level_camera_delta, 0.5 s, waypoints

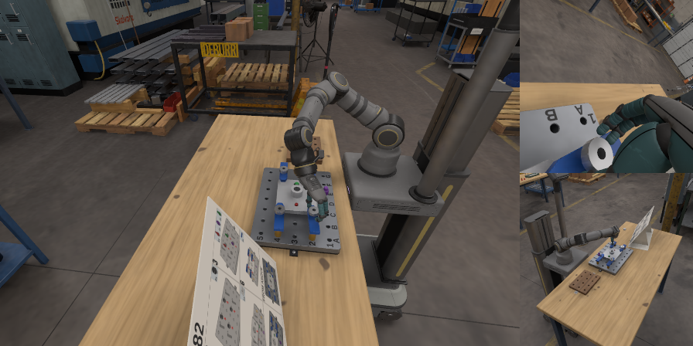R 154 544 519, 0 100 0, 38 0 -92, 40, tips 12 13 105, 20 66 106, 5 65 105. Base. Camera 633, -1 61 79, 100 1 0

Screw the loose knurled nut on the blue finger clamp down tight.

R527501471500501500498t501502500i500500500m500500500 B500500500
